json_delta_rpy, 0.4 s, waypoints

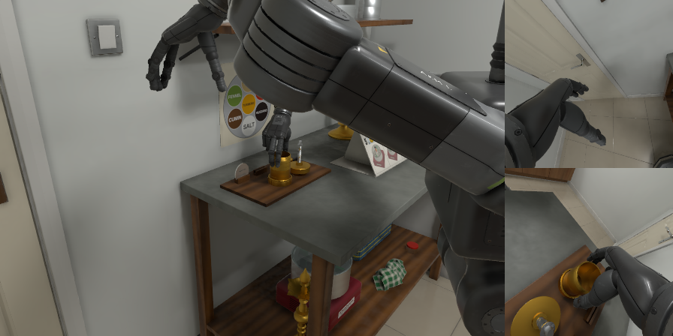R 445 -443 98, 0 0 -100, 15 99 0, 84, tips 15 -3 125, 24 97 125, 7 96 125, -10 40 66, -22 39 60. L 532 31 410, 0 0 -100, -100 0 0, 96, tips 15 12 123, 21 -106 124, 4 -106 125, -13 -107 122, -28 -104 102. Base. Camera 251 674 530, 23 -89 -38, -97 -25 0

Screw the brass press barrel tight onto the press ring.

{"right": {"position": {"x": 0.8, "y": 1.5, "z": 0.1}, "rotation": {"roll": -0.1, "pitch": 0.0, "yaw": 51.7}, "thumb": {"thumb_x": 0.1, "thumb_y": -0.3, "thumb_z": 0.0}, "index": {"index_x": -0.3, "index_y": -0.7, "index_z": -0.1}, "middle": {"middle_x": 0.0, "middle_y": 0.2, "middle_z": 0.0}, "ring": {"ring_x": 0.0, "ring_y": 0.1, "ring_z": 0.2}, "little": {"little_x": 0.2, "little_y": 0.1, "little_z": 0.0}}, "left": {"position": {"x": 0.0, "y": 0.3, "z": -0.3}, "rotation": {"roll": -0.1, "pitch": 0.1, "yaw": 0.0}}, "base": {"forward": -0.1, "left": -0.1, "turn_left": 0.0}}
